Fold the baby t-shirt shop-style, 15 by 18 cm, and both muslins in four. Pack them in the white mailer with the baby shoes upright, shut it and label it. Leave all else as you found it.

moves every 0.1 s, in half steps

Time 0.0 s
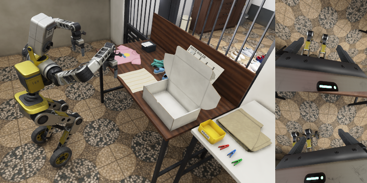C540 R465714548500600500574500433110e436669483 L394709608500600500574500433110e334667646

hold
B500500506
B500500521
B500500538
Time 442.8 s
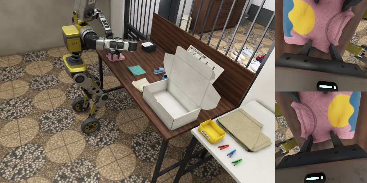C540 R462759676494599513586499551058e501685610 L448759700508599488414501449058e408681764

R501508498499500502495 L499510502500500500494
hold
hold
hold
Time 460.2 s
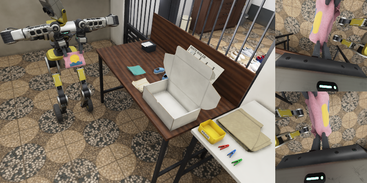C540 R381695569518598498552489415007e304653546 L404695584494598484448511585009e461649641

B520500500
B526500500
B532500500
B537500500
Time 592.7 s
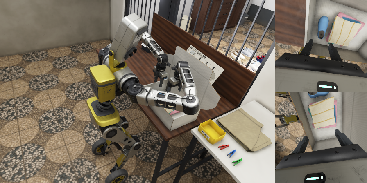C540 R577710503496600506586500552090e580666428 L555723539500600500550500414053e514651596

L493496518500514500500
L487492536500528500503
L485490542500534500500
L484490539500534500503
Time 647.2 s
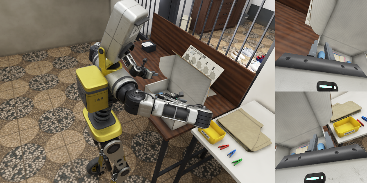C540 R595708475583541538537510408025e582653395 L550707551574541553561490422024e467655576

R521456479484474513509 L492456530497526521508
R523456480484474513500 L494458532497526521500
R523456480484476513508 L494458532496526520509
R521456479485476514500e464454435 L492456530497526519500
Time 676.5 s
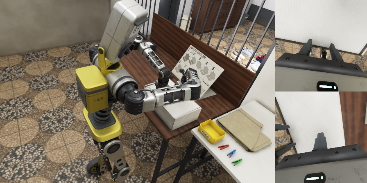C540 R588721517485595527587500550000e578649435 L559726506509599505550500414060e508648553

hold
hold
hold
R497482482498502496510 L493482502501500498500
R496462465497504492515 L486464504503500497500e488468511
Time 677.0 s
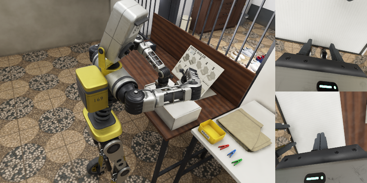C540 R588720516485595526587500550000e579647433 L559726506509599505550500414060e507647553

R497450458496504489500e510444458 L483456504502500494500
R495454454496506489506e507440458 L481458507503500497497
R493462441499512486500e507442440 L462462523501500498500
R491478421502518486506e506454423 L439468537501500498500
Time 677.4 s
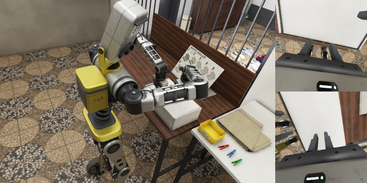C540 R587710506495597525589493546021e581635422 L555717508512599507550500414057e503639557

R492478414503520487500e500454415 L429468542
R490476414502522486507 L428470543501498498496
R488476413502522486500 L429470545501498498500
R489478411502522486506 L429468545501498498497
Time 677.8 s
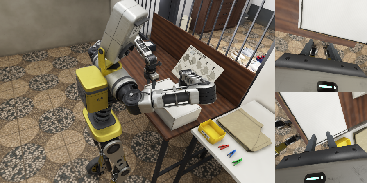C540 R585705488510596527593481531034e580626403 L539710517514599508551500414053e487634568

R491478413502522486500 L429468542
R491480418502520489500e484506417 L433472540501500498500
R494488449501512493500e492516445 L458484524
hold
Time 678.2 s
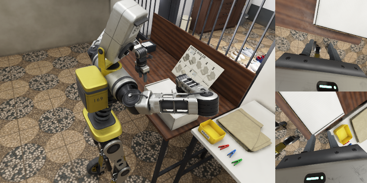C540 R583700469524593527595471515040e577625387 L524703526516598509551499414050e470632574

L502502501
hold
hold
hold
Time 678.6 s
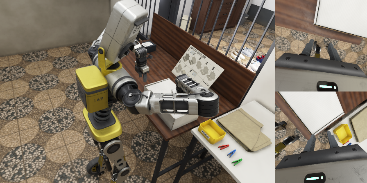C540 R583700469524593526595471515040e577625387 L524703526515598509551500414050e470632574

B500500502
B500500507
B500500514
B500500521
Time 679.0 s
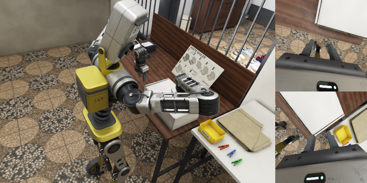C540 R583700471524593526594471517040e578625389 L523703527515598509553500415050e467632574

B500500528
L499500502 B500500536
L499500502500498500500 B500500542
B500500548
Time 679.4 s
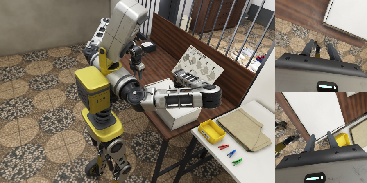C540 R581701482521593529592471526040e584625401 L516703531514598510561500420050e454632573

R499500502 B500500554
B500500560
B500500565
B500500569
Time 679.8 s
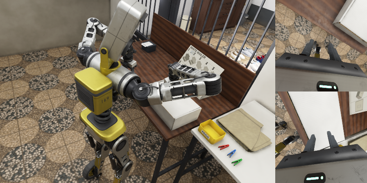C540 R573701500516594532587471541040e591625423 L501703538512598513574500432050e432632568

L498500499 B500500573
B500500576
B500500579
R499498502 B500500581
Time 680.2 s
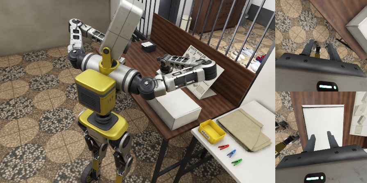C540 R557701525507594535573471562040e593625451 L477703543508598515589500454050e406632556

B500500582
B500500582
B500500583
B500500582
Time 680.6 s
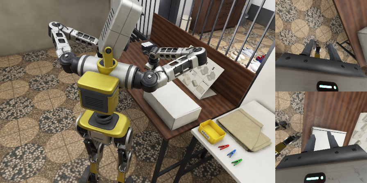C540 R535700545498594535555471578040e589625483 L453703542504598517597500477050e381632537

B500500581
B500500579
B500500576
B500500573
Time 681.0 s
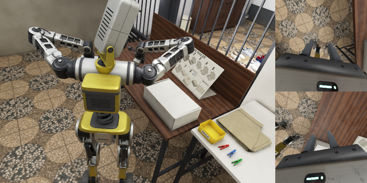C540 R510700557490594534535471589040e577625510 L431703535500598518600500501050e362632513

B500500569
B500500565
R503500500 B500500560
B500500555
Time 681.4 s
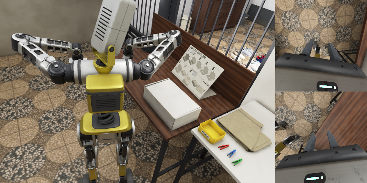C540 R490700563484594532518471594040e563625531 L416703527497598517598500519050e351632490

B500500549
B500500542
B500500535
B500500529
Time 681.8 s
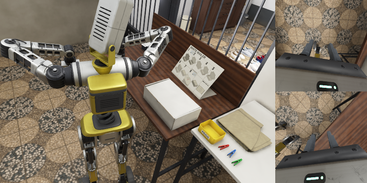C540 R472700565479594529504471596040e551625542 L405703518494598517594500534050e347632474

L502500501 B500500522
B500500515
R503500500 B500500507
B502500502
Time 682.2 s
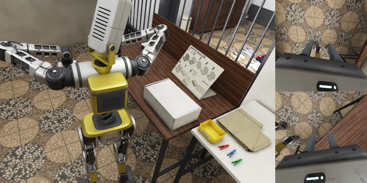C540 R466700565478594528499471596040e547625546 L402703514493598516592500539050e346632468

B508500500
B516500500
B524500500
B532500500
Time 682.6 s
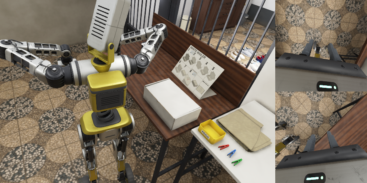C540 R465700569478593528499471596040e545625552 L400703519493598516592500539050e344632474

L500500503 B539500500
B546500500
B552500500
B557500500
